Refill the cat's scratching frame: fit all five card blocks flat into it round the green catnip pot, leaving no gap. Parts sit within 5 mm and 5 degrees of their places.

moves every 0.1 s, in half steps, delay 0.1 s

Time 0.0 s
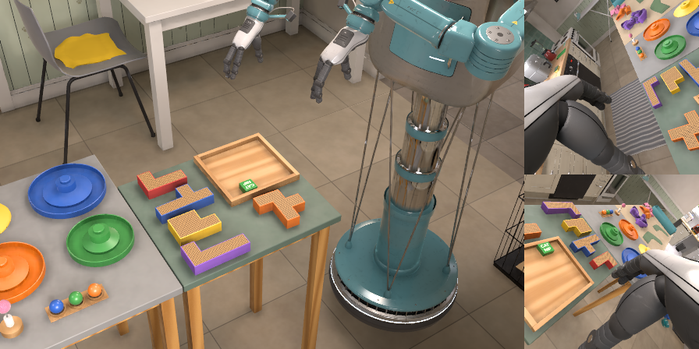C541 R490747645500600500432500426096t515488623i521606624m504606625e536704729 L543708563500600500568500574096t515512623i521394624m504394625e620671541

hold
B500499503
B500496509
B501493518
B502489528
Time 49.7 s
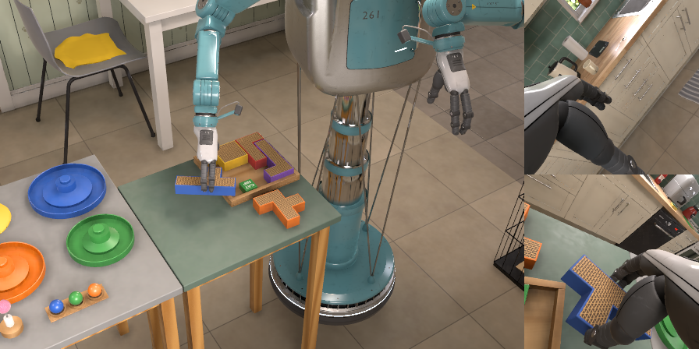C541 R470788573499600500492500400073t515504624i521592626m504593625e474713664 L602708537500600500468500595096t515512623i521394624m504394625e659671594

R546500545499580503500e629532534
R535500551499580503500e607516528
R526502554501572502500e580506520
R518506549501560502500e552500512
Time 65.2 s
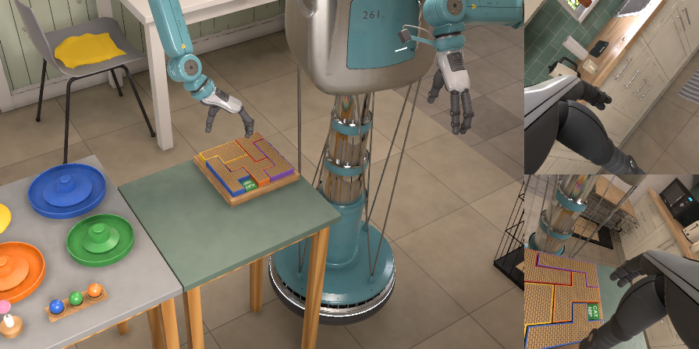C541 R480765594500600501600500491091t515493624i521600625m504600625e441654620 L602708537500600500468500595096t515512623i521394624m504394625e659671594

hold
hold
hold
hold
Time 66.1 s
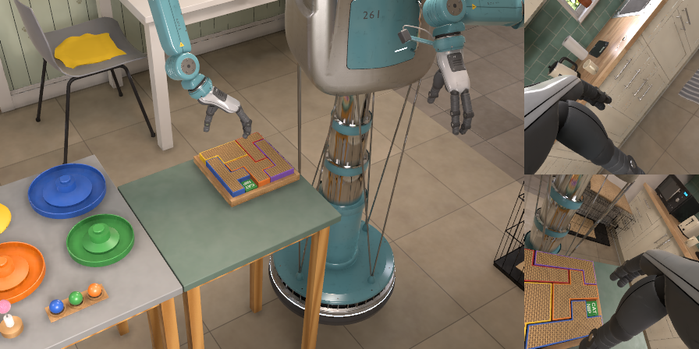C541 R479765594500600501599500488091t515493624i521600625m504600625e441654622 L602708537500600500468500595096t515512623i521394624m504394625e659671594

done
